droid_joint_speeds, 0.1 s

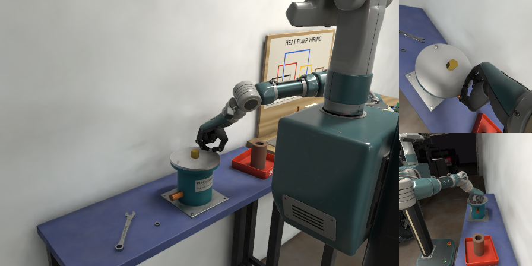R joints 98 61 -103 122 64 -56 48, 506 -138 926, -2 0 -100, 93 37 -2, 2, tips 18 35 106, 18 58 108, 6 45 62, -10 43 56, -22 42 51. Torso joints 640. Camera -198 606 1407, 66 -65 -38, -69 -72 2

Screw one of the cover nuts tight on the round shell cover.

[-0.05, -0.60, 0.08, 0.08, -0.41, -1.54, 2.26, 1.00, 0.000, 0.000, 0.000, 0.000, 0.000, 0.000, 0.000, 0.000, 0.000, 0.000, 0.000, 0.000, 0.000, 0.000, 0.000, -0.005]
